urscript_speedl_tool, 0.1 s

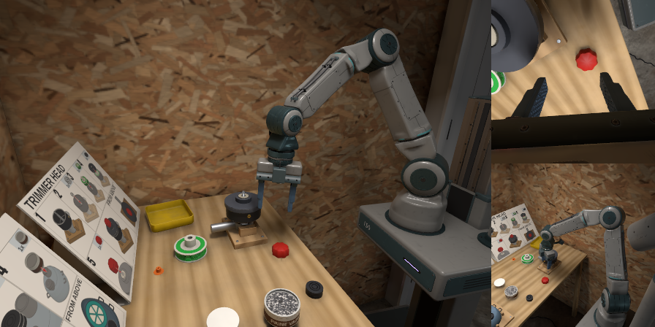R 79 365 681, -7 100 -6, 99 6 -12, 67. Base. Camera 1341, 0 34 94, 100 0 0

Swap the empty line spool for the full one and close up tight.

speedl(in_tool([0.058, -0.119, -0.074, 0.32, -0.24, 1.75]), a=5)
rq_move(95)
set_base([0.000, 0.000, 0.00])
